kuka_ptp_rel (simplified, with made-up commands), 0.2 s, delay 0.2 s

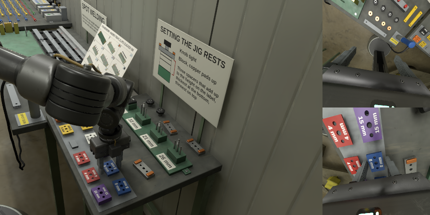R joints 78 81 -105 112 -65 -12 47, 338 -521 22, 0 0 -100, 95 -31 0, 50. L joints 126 27 -88 136 -78 35 -157, 352 160 349, 0 0 -100, 0 -100 0, 110. Torso joints 790. Base. Camera -126 -1008 683, 70 48 -53, 61 -79 10

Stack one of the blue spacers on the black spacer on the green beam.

R: GRIP(28.4)
